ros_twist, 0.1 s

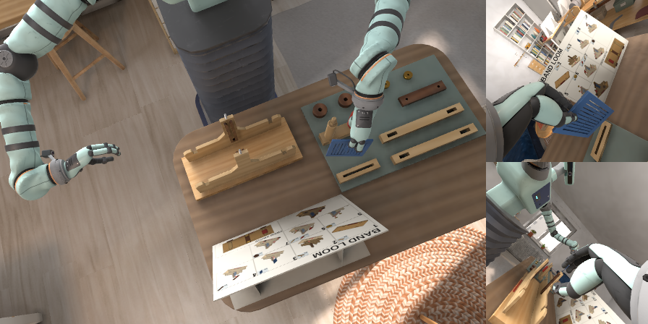R 380 -410 252, -1 71 -70, 0 70 71, 30, tips 12 18 104, 18 61 105, 3 61 105. L 589 167 261, 0 1 -100, -91 42 0, 1, tips 12 -33 105, 17 -47 105, 3 -46 106. Base. Camera 822 -115 1117, -32 2 -95, 36 93 -10

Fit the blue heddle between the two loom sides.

right_twist: {linear: {x: 0.000, y: 0.000, z: 0.000}, angular: {x: 0.00, y: 0.00, z: 0.00}}
right_gripper: {position: 0.030}
right_thumb: {thumb_x: 0.000, thumb_y: 0.000, thumb_z: 0.000}
right_index: {index_x: 0.000, index_y: 0.000, index_z: 0.000}
right_middle: {middle_x: 0.000, middle_y: 0.000, middle_z: 0.000}
left_twist: {linear: {x: -0.111, y: -0.186, z: 0.195}, angular: {x: 0.01, y: 0.02, z: -0.88}}
left_gripper: {position: 0.000}
left_thumb: {thumb_x: 0.000, thumb_y: 0.000, thumb_z: 0.000}
left_index: {index_x: 0.000, index_y: 0.000, index_z: 0.000}
left_middle: {middle_x: 0.000, middle_y: 0.000, middle_z: 0.000}
cmd_vel: {linear: {x: 0.000, y: 0.000}, angular: {z: 0.00}}
